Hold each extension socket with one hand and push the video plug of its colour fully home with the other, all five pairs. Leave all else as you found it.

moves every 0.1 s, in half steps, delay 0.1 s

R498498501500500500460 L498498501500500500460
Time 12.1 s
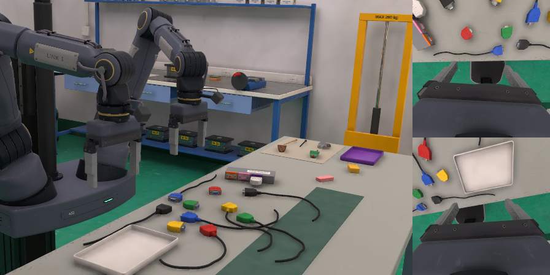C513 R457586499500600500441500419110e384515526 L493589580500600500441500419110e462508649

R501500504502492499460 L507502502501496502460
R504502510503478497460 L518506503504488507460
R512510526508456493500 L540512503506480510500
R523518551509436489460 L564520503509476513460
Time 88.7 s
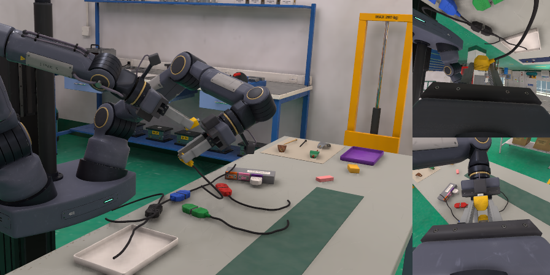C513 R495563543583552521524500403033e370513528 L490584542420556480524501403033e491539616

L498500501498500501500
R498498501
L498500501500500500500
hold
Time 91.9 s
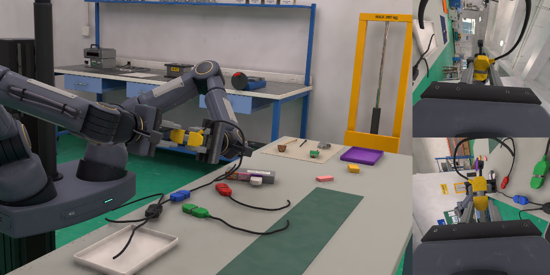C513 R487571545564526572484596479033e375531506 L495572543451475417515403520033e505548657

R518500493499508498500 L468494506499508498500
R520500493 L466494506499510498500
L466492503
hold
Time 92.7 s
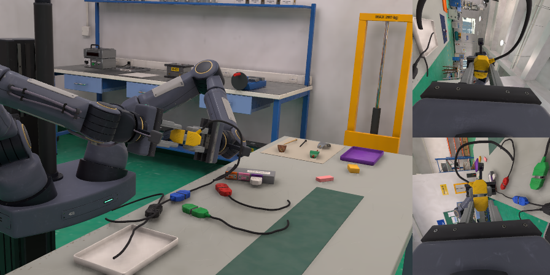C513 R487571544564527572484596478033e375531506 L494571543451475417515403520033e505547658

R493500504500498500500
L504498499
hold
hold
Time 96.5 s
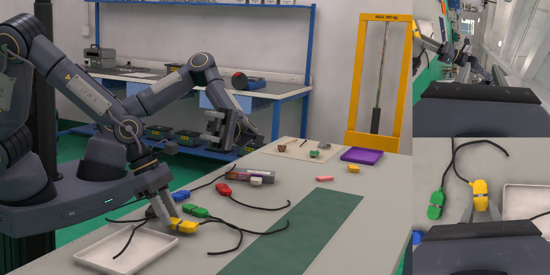C513 R487617517547586481462500407033e399516532 L504566559452474416516403521050e501542669

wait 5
L497498500
hold
hold
R497502503500500503517 L497498500
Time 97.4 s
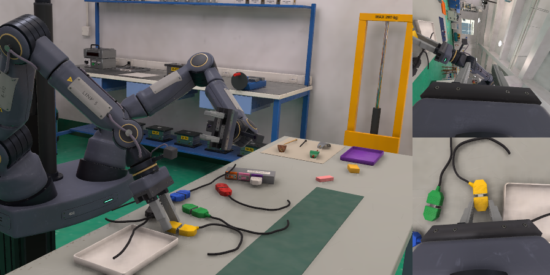C513 R487618517547586481462500407033e400516533 L504566559452474416516403521050e501542668

hold
hold
hold
hold
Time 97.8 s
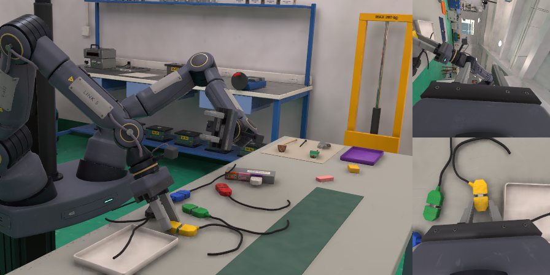C513 R487618517546586481462499407038e401516533 L504566559452474416516403521050e501542668

hold
R497494500
R496476498
R495452497
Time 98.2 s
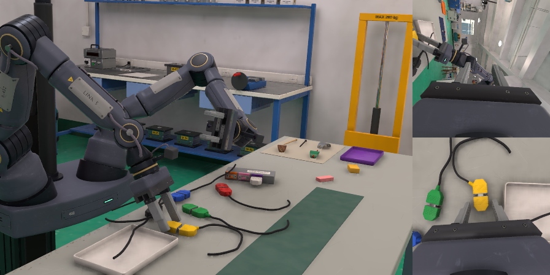C513 R487618517546587481462500407050e401516533 L504566559452474416516403521050e501542668

R484420490
R473400484
R461398476
R454410471
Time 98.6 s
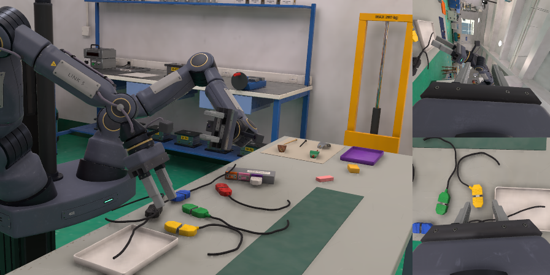C513 R483600514546587481462500407050e390513533 L504566559452474416516403521050e501542668

R459438474
R473466484
R486486493
hold
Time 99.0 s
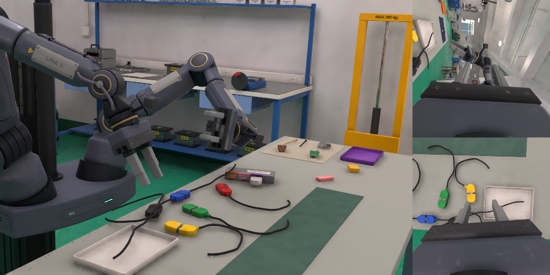C513 R476589510546587481462500407050e377510534 L504566559452474416516403521050e501542668

hold
hold
hold
hold
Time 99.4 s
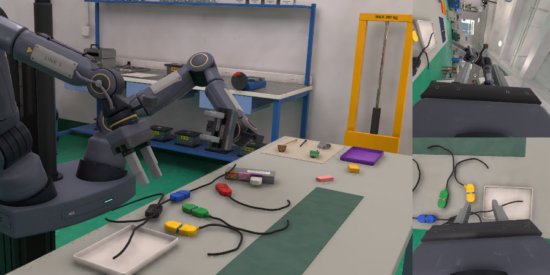C513 R476589509546587481462500407050e377510534 L504566559452474416516403521050e501542668

hold
R497500500
hold
hold
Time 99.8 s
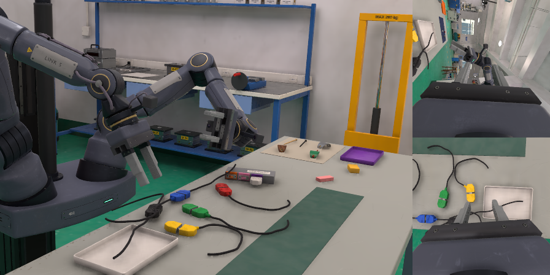C513 R476589509546587481462500407050e377510534 L504566559452474416516403521050e501542668

done
